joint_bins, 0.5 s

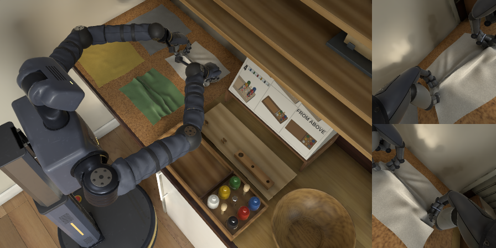R joints 79 0 -88 55 -131 55 -131, 695 88 15, 8 3 -100, 95 29 8, 0, tips 16 42 122, 23 56 125, 6 54 124, -10 43 56, -22 42 51. L joints 65 46 -66 82 51 -59 35, 678 280 13, 5 0 -100, -100 5 -5, 19, tips 16 -33 122, 23 -68 124, 6 -68 124, -10 -40 63, -21 -39 57. Torso joints 700. Base. Camera 67 -691 1332, 27 42 -87, 84 -55 0

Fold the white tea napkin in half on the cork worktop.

128 128 128 128 128 128 128 1 128 128 128 128 128 128 128 128 128 128 128 128 128 128 128 128 128 127 127 129 129 127 30 128 130 130 128 130 128 128 130 128 128 128 125 127 127 126 128 128 128 128
